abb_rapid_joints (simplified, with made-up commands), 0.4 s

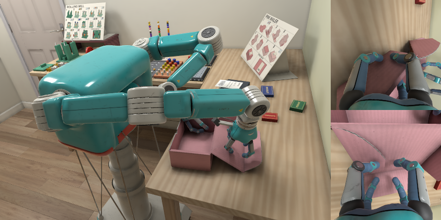R joints 104 18 -104 46 136 -77 -14, 546 -19 54, -18 19 -97, 61 79 4, 45, tips 0 -27 122, 31 0 123, 0 31 123, -32 0 123. L joints 99 31 -99 131 51 -96 -17, 395 97 30, 66 13 -74, 56 57 60, 29, tips 0 21 123, 17 0 121, 0 -21 122, -17 0 121. Torso joints 380. Base. Camera 647 -653 609, -42 74 -52, 90 43 -11
T_ROB_R: MoveAbsJ [104.1,18.0,-104.2,45.7,136.0,-77.0,-13.9], v10, fine, tool0;
T_ROB_R: g_MoveTo 45.0;
T_ROB_R: Set_thumb [0.0,-26.9,121.6];
T_ROB_R: Set_index [31.4,0.0,123.3];
T_ROB_R: Set_middle [0.0,31.4,122.9];
T_ROB_R: Set_ring [-31.5,0.0,123.1];
T_ROB_L: MoveAbsJ [99.1,31.3,-98.6,131.4,50.9,-95.8,-16.9], v10, fine, tool0;
T_ROB_L: g_MoveTo 29.4;
T_ROB_L: Set_thumb [0.0,21.4,122.6];
T_ROB_L: Set_index [17.0,0.0,121.2];
T_ROB_L: Set_middle [0.0,-21.3,122.2];
T_ROB_L: Set_ring [-17.0,0.0,121.3];
Set_torso [380.4];
Set_base [0.0,0.0,0.0];

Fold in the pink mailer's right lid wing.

T_ROB_R: MoveAbsJ [103.4,17.5,-104.6,46.3,135.3,-76.3,-13.3], v30, fine, tool0;
T_ROB_R: g_MoveTo 52.1;
T_ROB_R: Set_thumb [0.0,-34.3,124.1];
T_ROB_R: Set_index [31.6,0.0,123.2];
T_ROB_R: Set_middle [0.0,31.9,123.3];
T_ROB_R: Set_ring [-31.7,0.0,123.1];
T_ROB_L: MoveAbsJ [98.5,29.7,-100.8,131.0,47.7,-97.2,-15.2], v30, fine, tool0;
T_ROB_L: g_MoveTo 28.1;
T_ROB_L: Set_thumb [0.0,19.8,122.1];
T_ROB_L: Set_index [19.1,0.0,122.0];
T_ROB_L: Set_middle [0.0,-20.9,122.0];
T_ROB_L: Set_ring [-19.5,0.0,122.2];
Set_torso [379.4];
Set_base [-0.1,0.0,0.0];
